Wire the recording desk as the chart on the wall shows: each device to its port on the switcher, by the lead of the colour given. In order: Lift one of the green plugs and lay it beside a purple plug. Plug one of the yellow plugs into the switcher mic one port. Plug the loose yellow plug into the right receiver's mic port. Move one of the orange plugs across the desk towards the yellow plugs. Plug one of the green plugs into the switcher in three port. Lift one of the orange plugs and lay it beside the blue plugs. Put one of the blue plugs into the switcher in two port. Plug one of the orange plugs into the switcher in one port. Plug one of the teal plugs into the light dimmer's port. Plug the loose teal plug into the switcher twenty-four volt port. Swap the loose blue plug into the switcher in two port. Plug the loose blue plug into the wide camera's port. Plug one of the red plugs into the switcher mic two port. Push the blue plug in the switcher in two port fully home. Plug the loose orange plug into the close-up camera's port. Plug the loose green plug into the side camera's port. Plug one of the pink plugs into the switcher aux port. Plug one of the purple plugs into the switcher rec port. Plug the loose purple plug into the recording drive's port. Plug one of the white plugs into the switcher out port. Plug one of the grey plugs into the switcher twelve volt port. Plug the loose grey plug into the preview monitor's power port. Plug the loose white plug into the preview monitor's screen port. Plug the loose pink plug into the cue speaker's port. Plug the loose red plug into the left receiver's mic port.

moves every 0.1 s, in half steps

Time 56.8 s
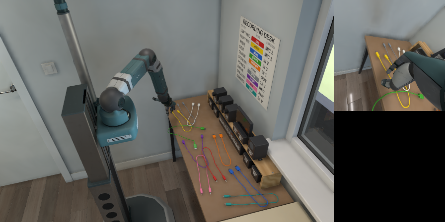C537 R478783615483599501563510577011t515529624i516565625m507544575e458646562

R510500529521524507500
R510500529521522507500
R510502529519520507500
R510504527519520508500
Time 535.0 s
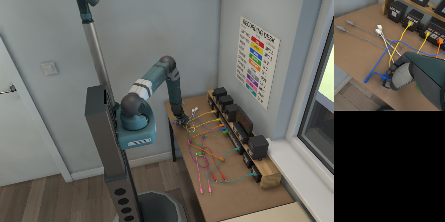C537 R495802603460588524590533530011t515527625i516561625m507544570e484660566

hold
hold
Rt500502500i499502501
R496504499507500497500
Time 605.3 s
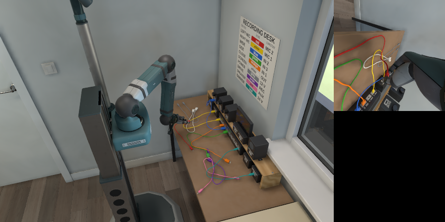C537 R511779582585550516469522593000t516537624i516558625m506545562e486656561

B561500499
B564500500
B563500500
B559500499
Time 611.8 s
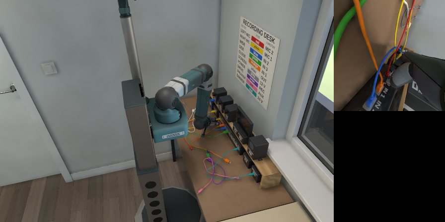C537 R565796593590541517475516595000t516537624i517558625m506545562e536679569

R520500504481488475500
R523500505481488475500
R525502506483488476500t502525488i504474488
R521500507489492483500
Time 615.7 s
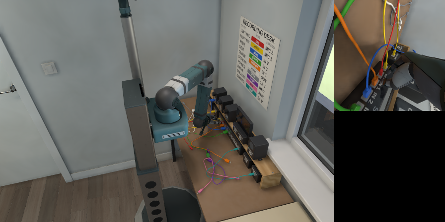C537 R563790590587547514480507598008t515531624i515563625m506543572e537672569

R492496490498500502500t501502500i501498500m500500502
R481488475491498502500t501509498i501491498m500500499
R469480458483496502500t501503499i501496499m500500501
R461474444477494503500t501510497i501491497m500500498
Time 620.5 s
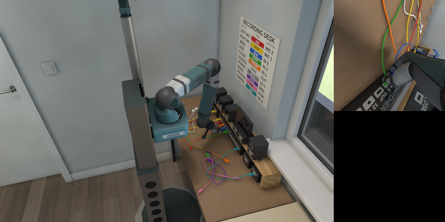C537 R565796568582557494481537591000t516537624i516555626m507544570e545666560

R509498506
R513498507m500500502
R515498507
R517500506
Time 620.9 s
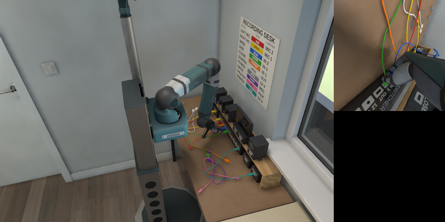C537 R566796568582558494480538591000t518538624i516556626m507544573e545666560

R517500508
R517500508
hold
hold
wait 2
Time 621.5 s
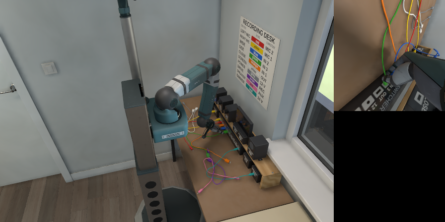C537 R566796568581558493480538590000t518539624i517556626m507544573e545666560

R511500505
R505500503
R498502502
R494502501500498498500
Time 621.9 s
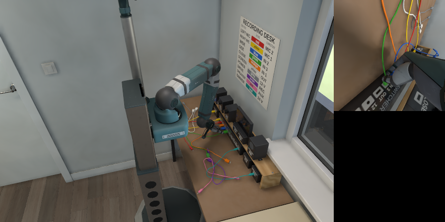C537 R565796568582557494480537591000t517538624i516556626m507544573e545666560

R494502499t498499500i500500499
R496500499500500500500t499497500i499503500m500500501
Rt499496500i499505500
Rt500496500m500500501
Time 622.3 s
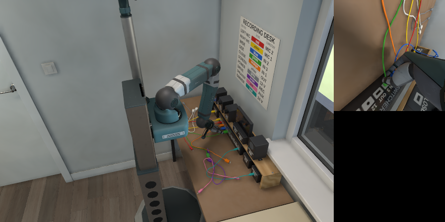C537 R565796568582557495480537591002t515535625i516559626m507544574e545666561

Ri500503500
hold
Ri500501500
R500498500
R495488503500498500500
R491476504
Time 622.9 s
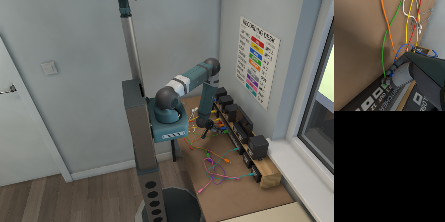C537 R564795569582557495480537591004t515533624i516560626m507544574e544665561

R483458502500496500500
R480450499500496500500
R486464497
hold
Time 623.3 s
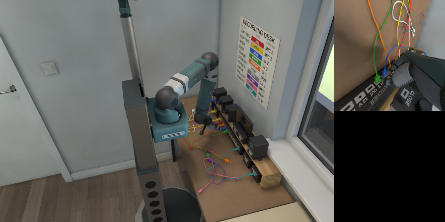C537 R561787569582557497477537590004t515533624i516560626m507544574e542657562

hold
R500500500
hold
hold
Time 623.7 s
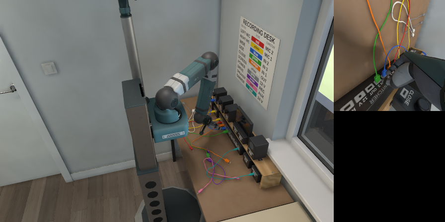C537 R561787569582557497477537590004t515533624i516560626m507544574e542657562

hold
R501512515504500501500
R503522531508500502500
R504526538510500502500
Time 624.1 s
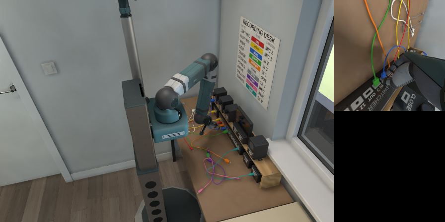C537 R561790573582558499477534591004t515533624i516560626m507544574e541660563

R502526535510500502500
R502524525508502502500
R503522515
R503520505
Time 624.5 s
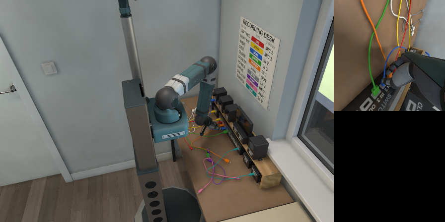C537 R562795578581559500478530593004t515533624i516560626m507544574e540665565

R502516500502502500500
hold
R500502500500500500500
R500500500
Rt500503499i500497499
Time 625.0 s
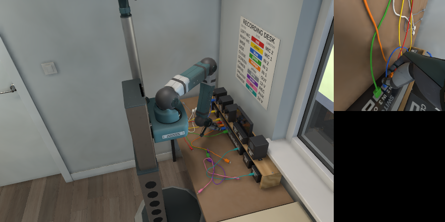C537 R562796577581559500479529593004t515533624i516560626m507544574e540667565

Rt500509497i501491497m500500498
Rt500504499i500496499m499500500
Rt501509498i501493498m500500498
Rt502514495i502489496m500500497
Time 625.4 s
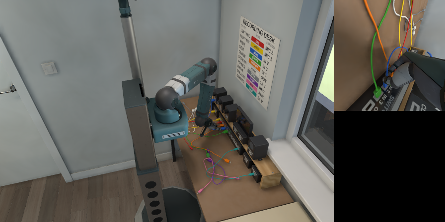C537 R562796577581559500479529593000t515537623i516554624m506544573e540667565

Rt501510497i501493497
Rt500503499i500499500m500500497
Rm500500497
R500500500m500500497
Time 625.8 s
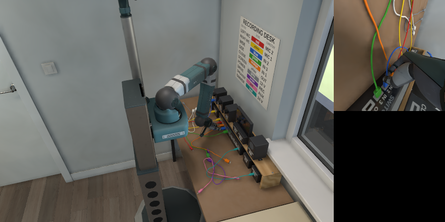C537 R562796577581559500479529593000t515538623i517554624m506544569e540667565

Ri500499500m500500497
Rt500502499i500500501
R502500500t500502500i500501500m500500499
R506500501m500500501
R508500500500502500500i500499500
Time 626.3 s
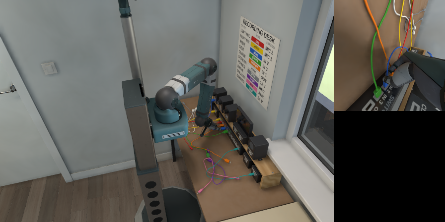C537 R563796577581559500479530593000t515539623i516555624m506544567e540667565

R511498498
R512498501500502500500
R514498503t499501500m500500501
R516498504t498500500i500498499
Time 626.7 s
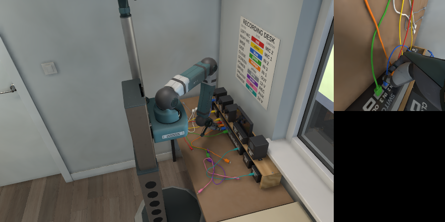C537 R564796577581559499480530593000t518540623i516556625m506544568e541667564

R517498506500502498500i500499499m500500502
R517498506
R517500508502502498500t498499500i500499500m500500502
hold
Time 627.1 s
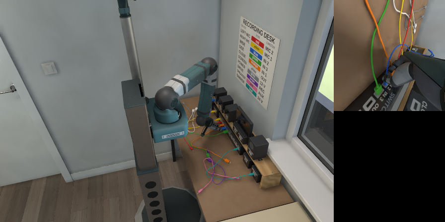C537 R564796577581559498480530593000t518539624i517556625m506544570e541666564

Rt498501500i500498500
R515500506
Ri499500500
Rt497502499i499501500
hold
Rt498501500m500500501
R514500503
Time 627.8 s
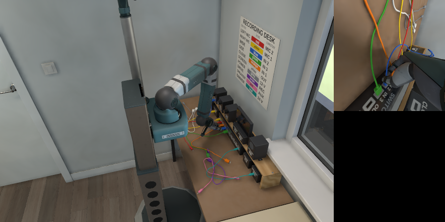C537 R564796577581559498480530593000t517536624i517555624m506544571e541667564

R508500502500500498500t498503499i499500500
R502500500t499503499
R496500499
R494500499500500500500t499502500i500501501
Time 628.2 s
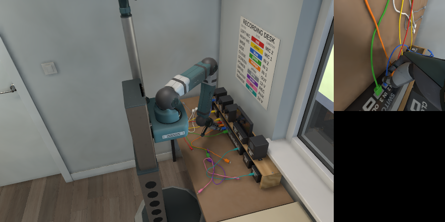C537 R564796577581559499480529593000t516536624i516555625m506544571e541667564

Rt499500500i499503501m500500501
Rt499497500i499505501m500500502
Rt500497500i499505500
Rt500497500m500500502
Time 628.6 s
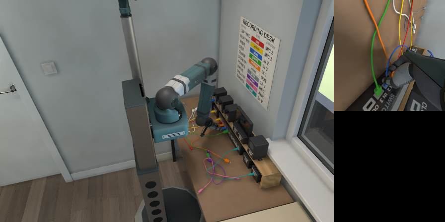C537 R563796577581559499480529593003t515534625i516559625m507544573e541667564

Ri500502500
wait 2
R496494501500498498500
R493482503
R487466501500498500500
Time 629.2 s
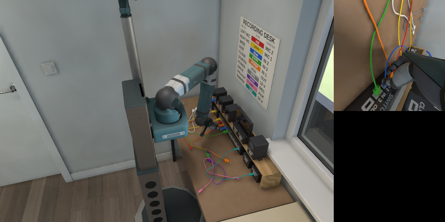C537 R563794577581558500479529593005t515533625i516560625m507544574e540666565

R480452498500496500500
R480456498
R490476498500498500500
R498494500
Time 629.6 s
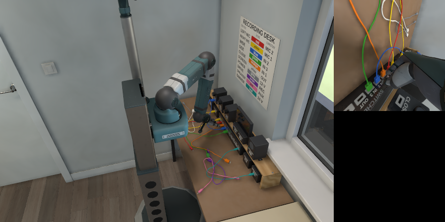C537 R559787577581559502477529593005t515533625i516561625m507544574e538658565

hold
hold
hold
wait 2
R494494474504506501500t500492500i499509500
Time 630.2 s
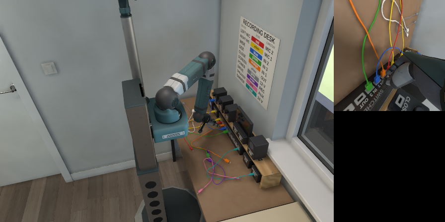C537 R559787577581559502477529593005t515533625i516561625m507544574e538658565

R486488445506512501500
R486486419510520500500
R491488404512526501500
R497492397515532499500
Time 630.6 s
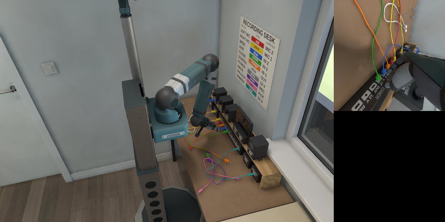C537 R556784562580560495489523597017t515525625i515569625m507544574e544661560

R503496396515534499500
R507500397513536499500
R508502399513538499500
R509502406513538497500
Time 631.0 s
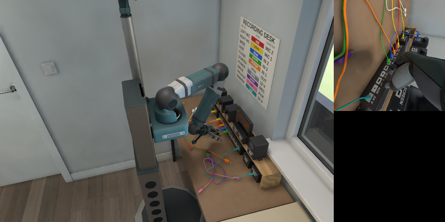C537 R557784540577561481515513598017t515525624i515569625m507544574e555670547

R506504409511536496500
R505510413511536496500
R506518417511536496500
R509534426509532496500
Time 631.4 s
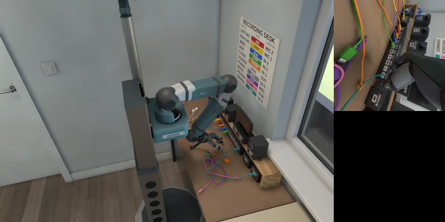C537 R558786522571562466540504592017t515525624i515569625m507544574e563679531

R510546439507526495500
R512546466503516497500
R511538488
R506522499
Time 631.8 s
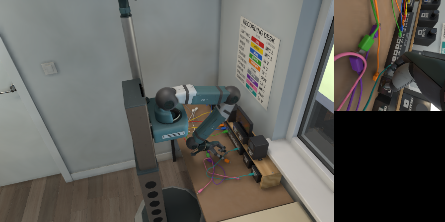C537 R560794514568561460551500586017t515525625i515569625m507544574e565689521

R502508500
hold
hold
hold
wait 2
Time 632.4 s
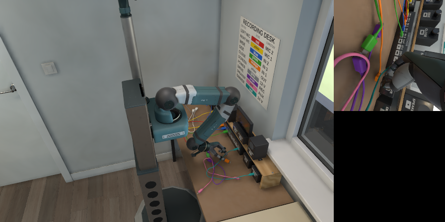C537 R560796514568561459551500586017t515525624i515569625m507544574e565690521

R492492508500496500500t500501500i500499500
R481488518500492500500
R476494523500490500500
R475506521500490500500
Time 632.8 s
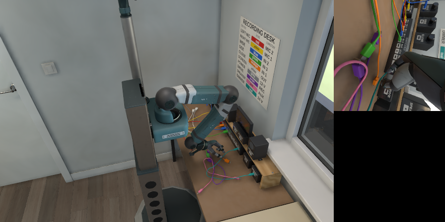C537 R557795518570562463546500589016t515526625i515569625m507544574e564690525

R480516516500492500500
R487524511500494500500
R495530505
R500530498500500500500
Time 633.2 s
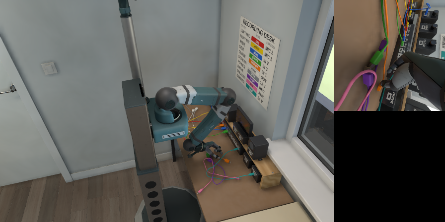C537 R554800519571561466543500590016t515526625i515569625m507544574e561696528

R508522492500504500500
R516512485500508500500
R518506484500508500500
R518502484500508500500
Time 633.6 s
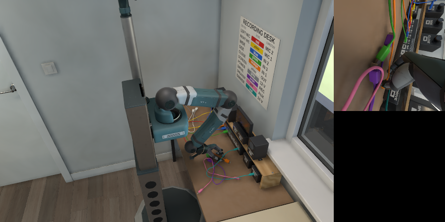C537 R557803516570561462548500588016t515526625i515569625m507544574e562697524

R518500486500508500500
R519500488500506500500
R517502489500506500500
R515502489500506500500
